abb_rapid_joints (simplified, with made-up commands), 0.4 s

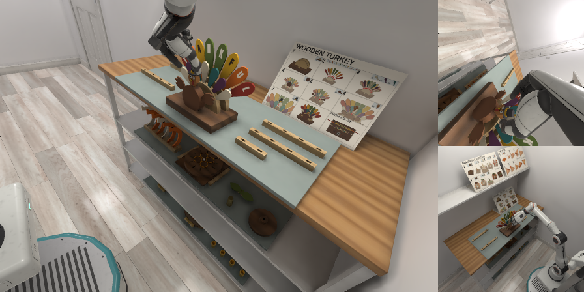R joints 9 18 69 17 94 -156, 715 58 1069, 59 8 -81, -21 98 -5, 41, tips 22 24 176, 21 109 178, 9 62 105, -14 58 93, -30 55 85. Torso joints 326. Base. Camera 376 -487 1297, 54 54 -65, 78 -62 12
MoveAbsJ [9.2,18.0,69.1,17.5,93.6,-156.3], v10, fine, tool0;
g_MoveTo 40.6;
Set_thumb [21.6,23.6,176.4];
Set_index [21.3,109.2,177.7];
Set_middle [8.5,61.8,105.0];
Set_ring [-13.9,57.6,93.4];
Set_little [-30.0,55.0,84.8];
Set_torso [326.4];
Set_base [0.0,0.0,0.0];

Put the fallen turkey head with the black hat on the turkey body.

MoveAbsJ [13.7,10.3,73.6,19.4,96.4,-152.3], v200, fine, tool0;
Set_index [21.3,109.0,177.6];
Set_middle [8.3,62.1,104.9];
Set_ring [-14.0,57.7,93.6];
Set_little [-29.5,55.0,84.8];
